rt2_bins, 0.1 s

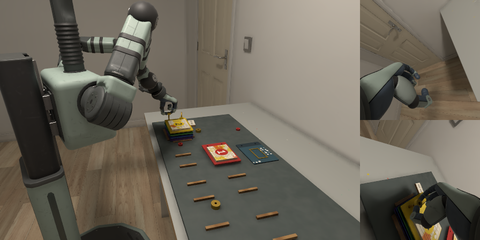R 422 19 85, 0 0 -100, 100 -6 0, 7, tips 14 25 90, 15 51 91, 6 37 52, -8 36 47. L 502 372 135, 0 0 -100, -99 -17 0, 17, tips 14 -19 90, 14 -60 91, 6 -36 63, -8 -34 56. Base. Camera -121 -791 469, 55 74 -39, 80 -60 -2

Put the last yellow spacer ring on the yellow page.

0 128 128 124 128 128 128 255 128 128 128 128 128 128 128 128 128 128 128 128 128 128 128 128 128 128 199 128 128 128 128 128 128 128 128 128 128 128 128 128 128 128
